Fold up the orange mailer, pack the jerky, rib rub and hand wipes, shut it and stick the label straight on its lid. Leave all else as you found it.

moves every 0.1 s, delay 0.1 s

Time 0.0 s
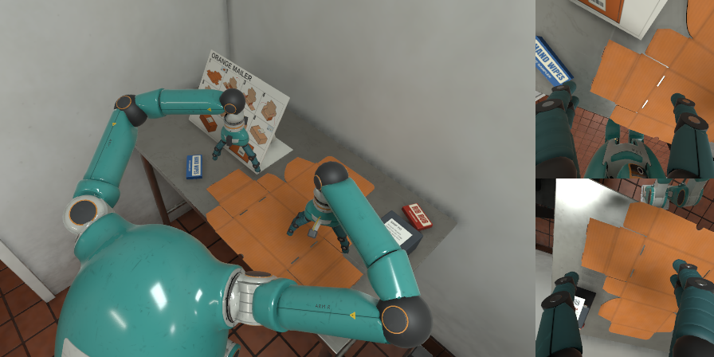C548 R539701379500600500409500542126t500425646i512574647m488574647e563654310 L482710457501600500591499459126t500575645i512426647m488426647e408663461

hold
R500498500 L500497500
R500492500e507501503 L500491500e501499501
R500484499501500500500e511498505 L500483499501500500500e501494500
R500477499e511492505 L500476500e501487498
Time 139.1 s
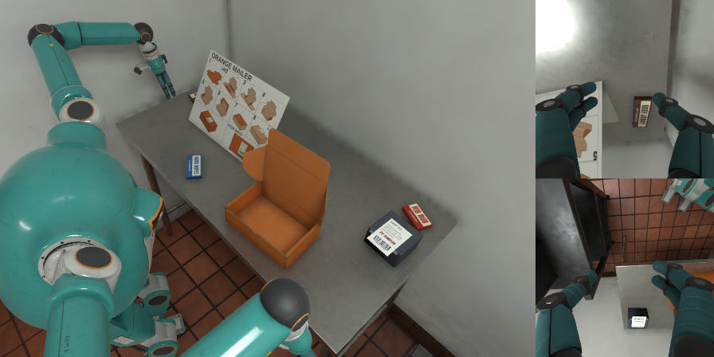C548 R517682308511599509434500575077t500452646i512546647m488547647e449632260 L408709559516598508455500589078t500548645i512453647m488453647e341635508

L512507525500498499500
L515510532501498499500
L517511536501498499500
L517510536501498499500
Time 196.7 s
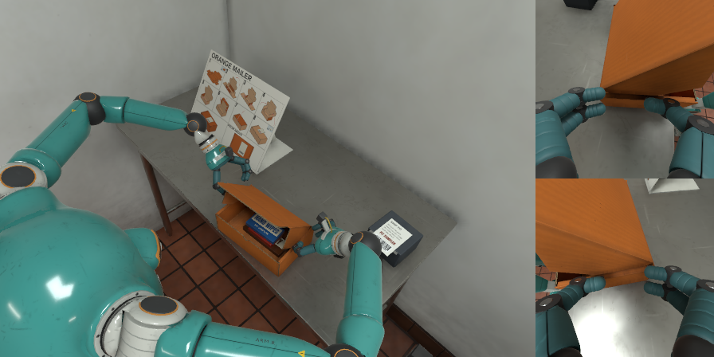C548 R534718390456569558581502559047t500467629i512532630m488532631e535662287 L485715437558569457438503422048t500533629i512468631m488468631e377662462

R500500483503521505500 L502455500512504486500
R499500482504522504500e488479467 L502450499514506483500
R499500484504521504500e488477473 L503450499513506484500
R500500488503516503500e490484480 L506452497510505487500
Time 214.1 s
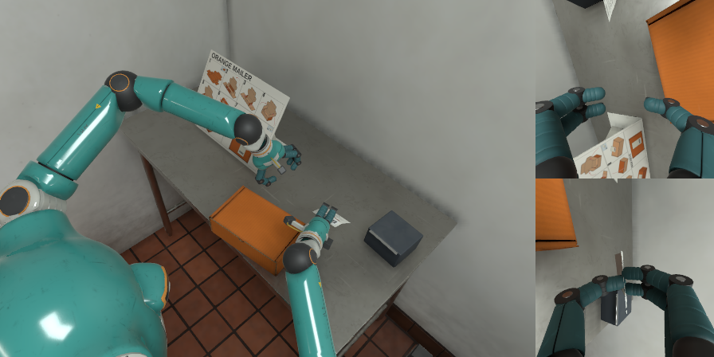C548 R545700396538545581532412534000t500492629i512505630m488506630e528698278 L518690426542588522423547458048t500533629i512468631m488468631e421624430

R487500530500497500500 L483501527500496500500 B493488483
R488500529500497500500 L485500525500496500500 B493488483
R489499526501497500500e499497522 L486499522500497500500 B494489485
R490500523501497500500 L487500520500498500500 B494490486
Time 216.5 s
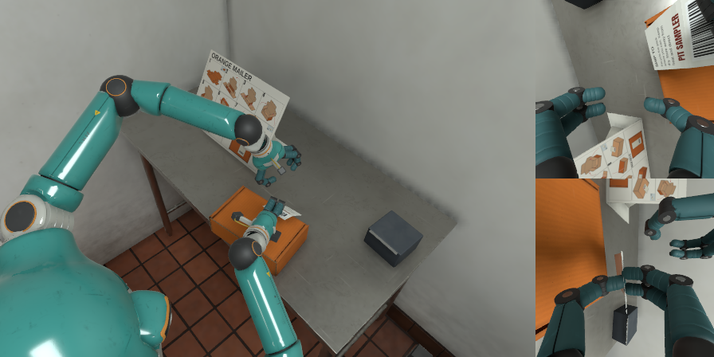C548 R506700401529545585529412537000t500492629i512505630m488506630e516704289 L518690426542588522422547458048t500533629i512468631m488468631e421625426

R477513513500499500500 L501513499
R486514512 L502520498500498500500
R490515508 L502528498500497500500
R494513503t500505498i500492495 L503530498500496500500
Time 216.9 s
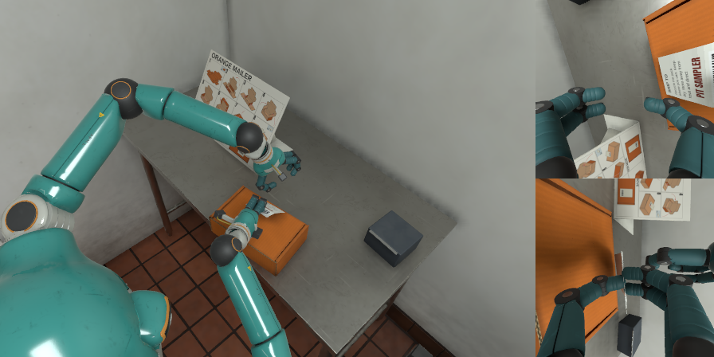C548 R498706406528545585529412537000t500492629i512505630m488506630e511707294 L519699425541588524424547456048t500533629i512468631m488468631e423629426

R497512499 L502529498500496500500
R498511496 L501526497e508508498
R497510495 L499521497
R496509495 L498517496
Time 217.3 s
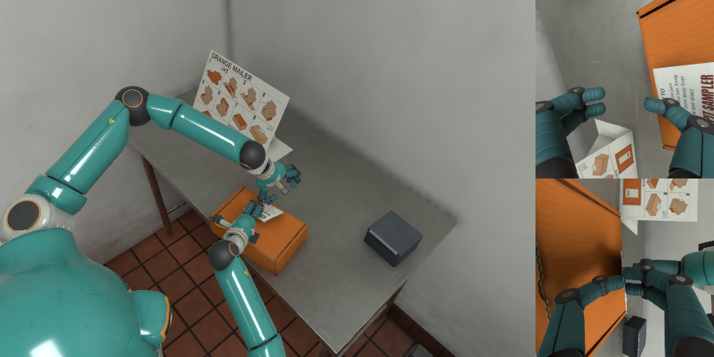C548 R496710405528545585529412537000t500492629i512505630m488506630e510710292 L519710424540588525425547453048t500533629i512468631m488468631e427633426

R496510496 L497517497
R498505498 L499512498
R500501499 L500509499
L500509500
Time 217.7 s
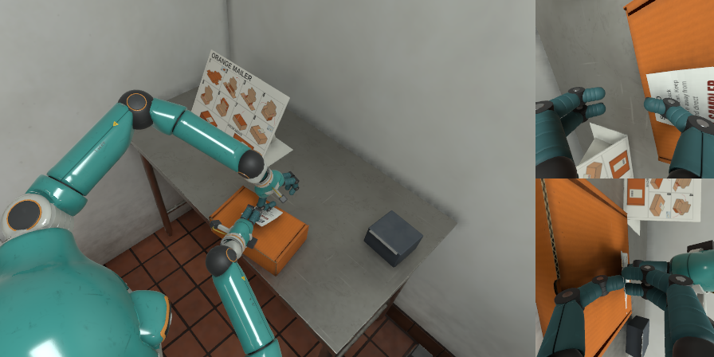C548 R495713404528545585529412537000t500492629i512505630m488506630e509712290 L519716423540588525425547453048t500533629i512468631m488468631e428635426

L500509500
L500508500
L500509500
L500510500t500501501
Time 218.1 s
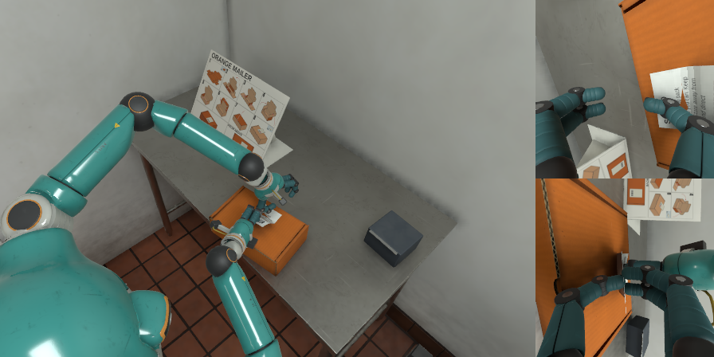C548 R496713403528545585529412537000t500492630i512505631m488505630e509712290 L519718423540588525425547453046t500532628i512468631m488468631e428637426

L500509501t500502501
Lt500503502
hold
Rt500504498i500494496m500497498 Lt500504502
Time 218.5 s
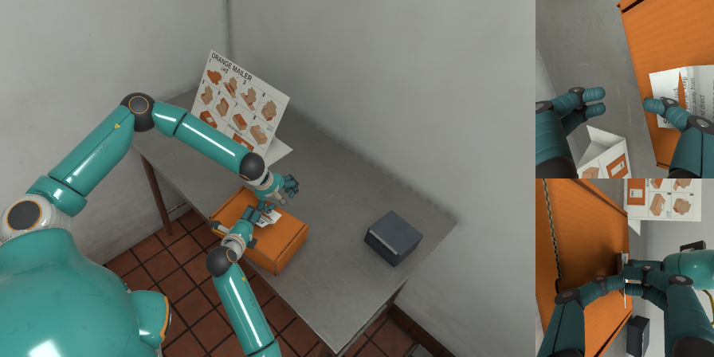C548 R495713403528545585529412537000t500492630i512505631m488505630e509712290 L518718423539589524424546453046t500531628i512468631m488468631e428637426

Rt500501499i500498498m500499499
Rt500499500i500501500m500501500 Lt500505502
Rt500498500i500502500m500502500
Rt500496500i500503500m500504500 Lt500505503
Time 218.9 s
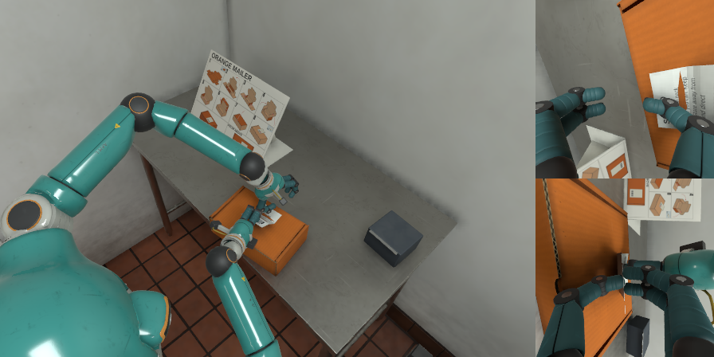C548 R495713403528545585529412537000t500491630i512506631m488506630e509712290 L519718423539589524424545453046t500532628i512468631m488468631e428637426

Rt500495500i500504500m500505500 Lt500505503
Rt500491501i500508500m500508500 Lt500506503
Rt500492501i500507500
Rt500493501m500504501
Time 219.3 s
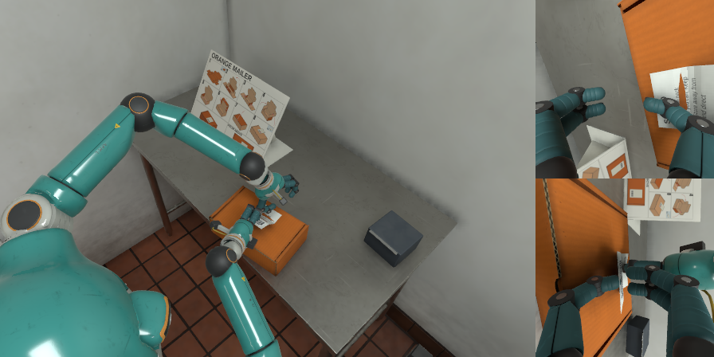C548 R495713403528545585529412537012t500483630i512512631m488513630e509712290 L519718423539589524424546453047t500532630i512468631m488468631e428637426

Rt500496500
hold
Rt500499499
Rt500500499 Lt500505502
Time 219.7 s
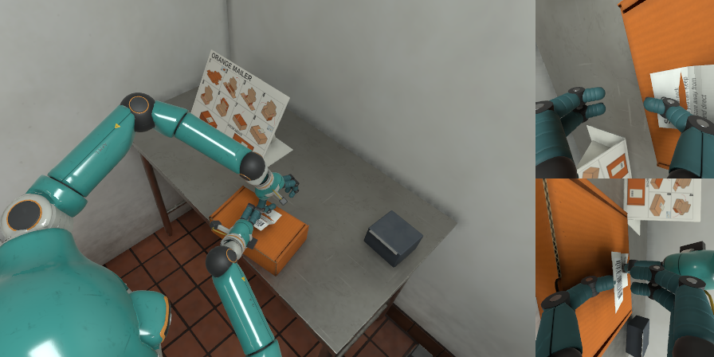C548 R495713403528545585529412537018t500480630i512515631m488515631e509712290 L519718423539589524425546453047t500532630i512468631m488468631e428637426

Rt500501500
Rt500502500
Rt500502500 Lt500504502
Rt500502500
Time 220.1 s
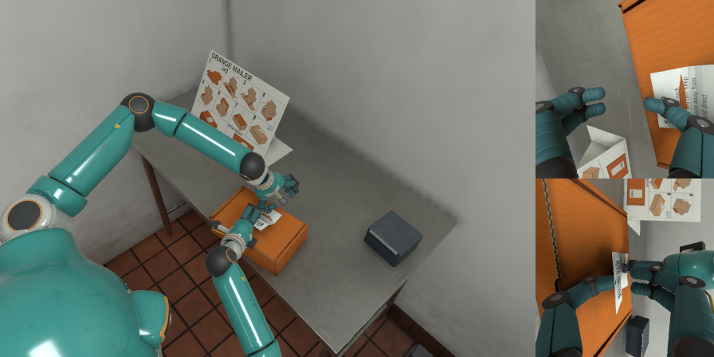C548 R495713403528545585529412537016t500481629i512515631m488515631e509712290 L519718423539589524425546453047t500533630i512468631m488468631e428637426

R501501501t500502500
hold
hold
R501500501
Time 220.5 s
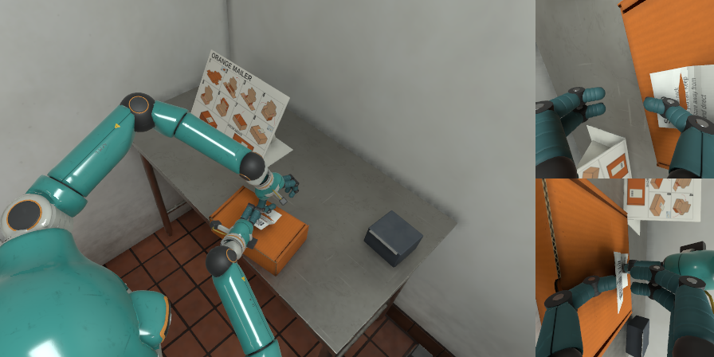C548 R495713403528545585529412537014t500483629i512515631m488515631e509712290 L519718423539589524425546453047t500532630i512468631m488468631e428637426

hold
Rt500501501
Lt500503502
R499500497499500500500
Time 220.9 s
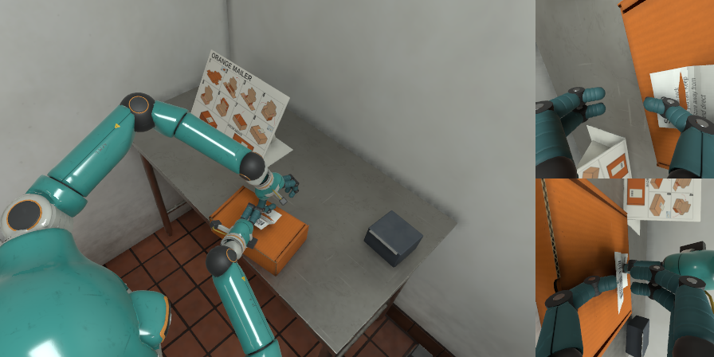C548 R496713404528545585529412537014t500484630i512515631m488515631e509712290 L519718423539589524425546453047t500532630i512468631m488468631e428637426

R495500492498500501500
R493500488497500502500t500499500
R491498485497500502500t500501498
R491498481496501502500t500502496
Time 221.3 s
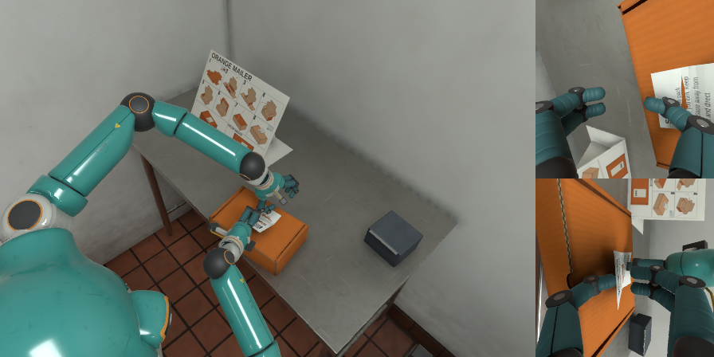C548 R494713399528548583530414540018t500480634i512515631m488515631e509712289 L519718423539589523424545453049t500534631i512468631m488468631e428637426

R492500476492504502500t500504495e504497500
R498503473488508502500 Lt500501501
R499504473486509502500t500501500 Lt500501501
R500505473486509502500
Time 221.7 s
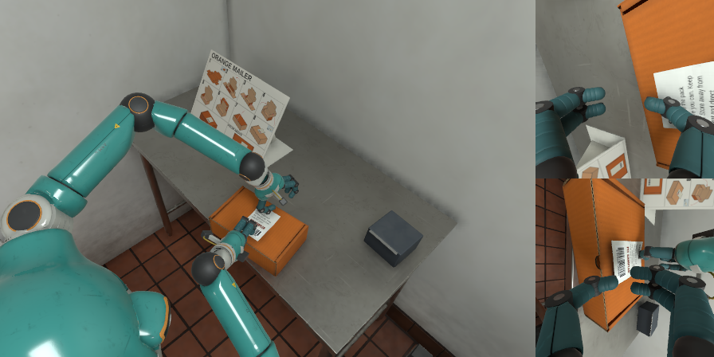C548 R491714387534561572537421549014t500483629i512515631m488515631e510711290 L518718423539589524425545453048t500534631i512468631m488468631e428637426

R500507473486509502500 Lt500500501
R500514479488508501500
R501524490493505501500
R502533497
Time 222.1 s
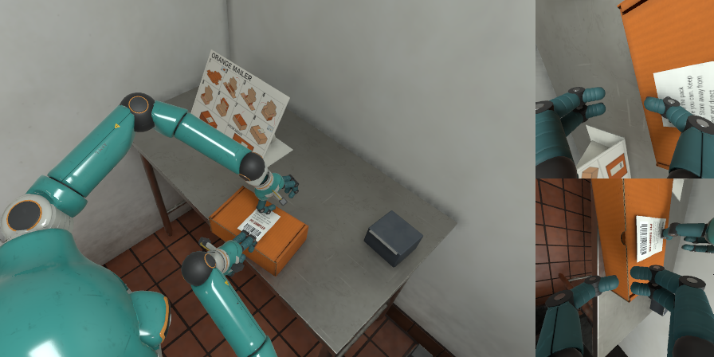C548 R491720378539572558543430557014t500484629i512515631m488515631e508713291 L518718423539589524425545453048t500533631i512468631m488468631e428637426

R502537501e497511485
R503531503 L502508505t500500501
R505520505 L505507509
R505510506 L504506507
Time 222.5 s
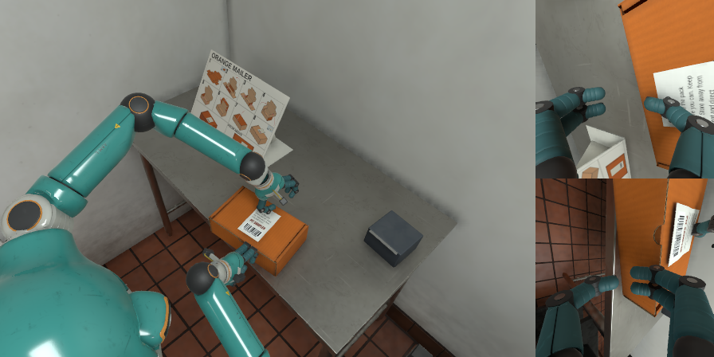C548 R493733378539572557544431557014t500484629i512515631m488515631e507716286 L519718423539589524425545452049t500534631i512468631m488468631e429637426

L497507498e500497499
L491507490
R500501501m500501500 L488507485
Ri500501500 L487507484
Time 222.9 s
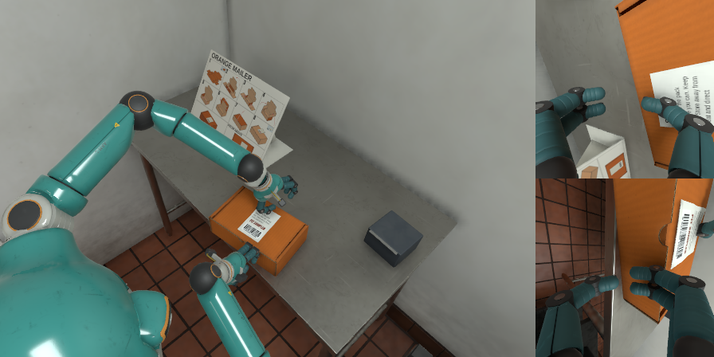C548 R493734379539572557544430557013t500484629i512514631m488514631e507716286 L517718420540589524425547453044t500529631i512468631m488468631e428635426

Rm500502500 L487507484t500505501
L486507484t500506501
L486507484
L486507484t500508501
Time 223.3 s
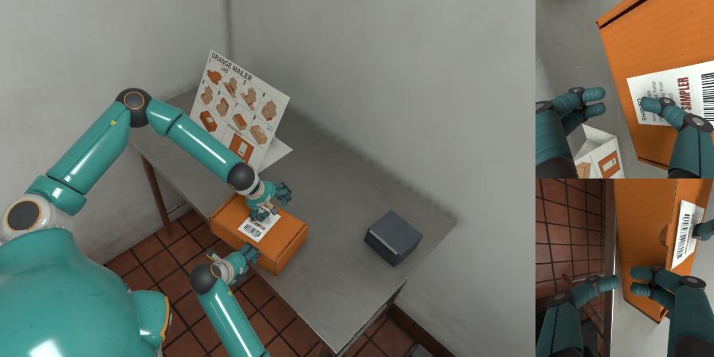C548 R493734379539572557544431557013t500484630i512515630m488514630e507717286 L511718414540588525425547453043t500528630i512468631m488468631e426634426

Rm500502501 L486507484t500509502
L487506484e500497499
Ri500501501 L487506484t500508502e501497498
L489507487
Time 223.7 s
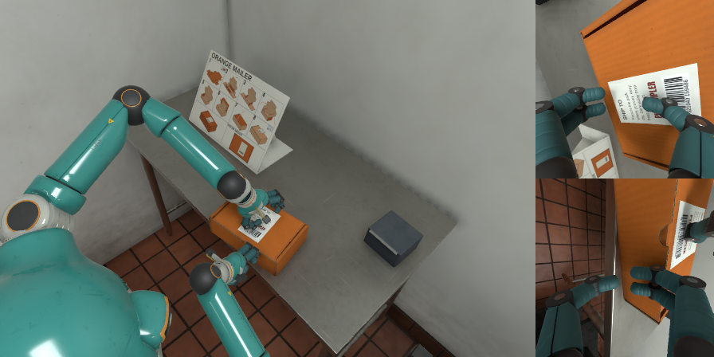C548 R493734379539572557544431557014t500484630i512515630m488515630e507716286 L506718407540588525425547453046t500531630i512468631m488468631e425632426

hold
Rm500502501 Lt500507501
Ri500501500
hold
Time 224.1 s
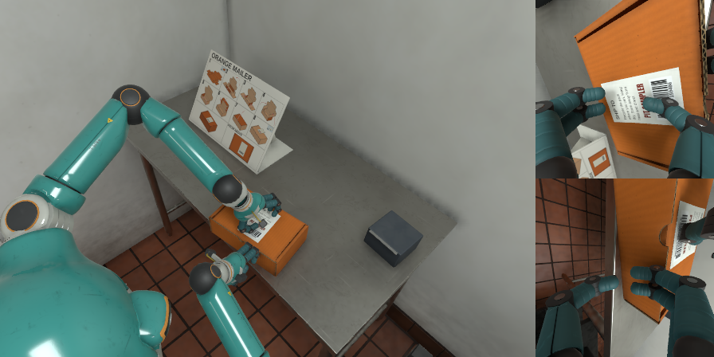C548 R493734379539572557544430557014t500484629i512515631m488515630e507716286 L505718406540588525425547453047t500532630i512468631m488468631e425632426

R502501502 L499506501
R505501504m500502501 L502506503
R509501508 L506506507
R514501512499500500500 L511506511
R514501513i500502501 L512506512
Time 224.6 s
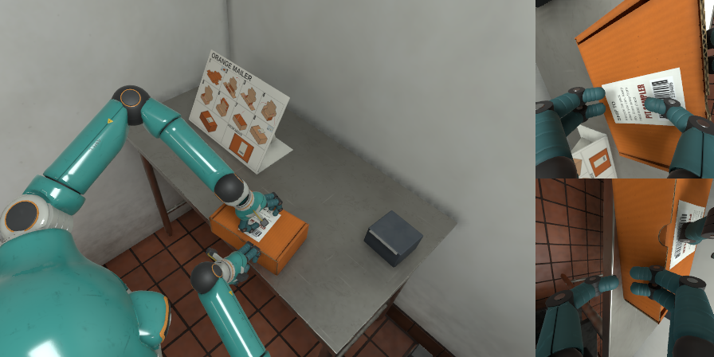C548 R495734381539572558544430557013t500484629i512514630m488515631e507715286 L507718407539589524425546453049t500535630i512468631m488468631e426632426

R511501511m500502501 L509507510t500502501
R507501507 L506507506
R504501504m500499500 Lt500500502
R502501503i500503502 Lt500499502
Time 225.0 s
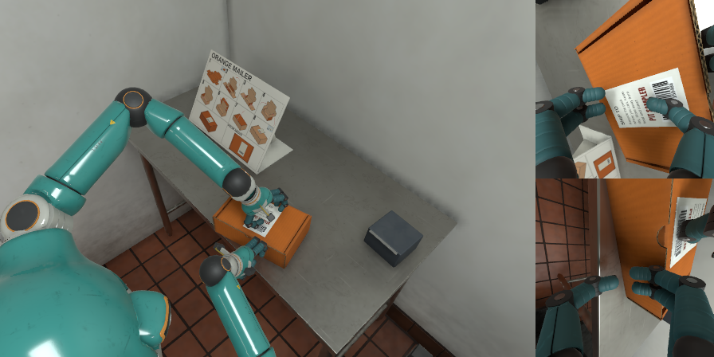C548 R499734384539572557544430557014t500484629i512514630m488516631e508715287 L510718410539589524425546453051t500536630i512468631m488468631e427633426

Rm500499499 L501506502t500498502
hold
R503498500i500504502 L501503502t500502509i500491512m500491512
R507494497498500501500 L501497502t500512517i500487516m500487515
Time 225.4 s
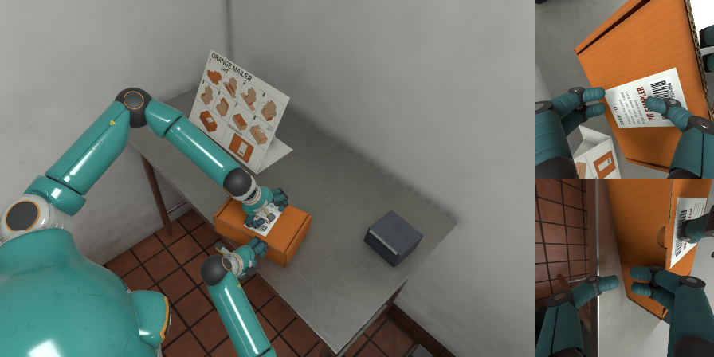C548 R499734384539572557544430557014t500484629i512514631m488515631e508714287 L510718410539589524424546453050t500535632i512468631m488468631e427633426

R514488492497500502500 L500489503t500515516
R521482487496500502500 L497481503t500513511i500494506e492487500
R527479481494500504500i500500499 L486481507t500511504m500499502e482485504
R531478477492500506500i500498499 L471483513t500503499e467487511
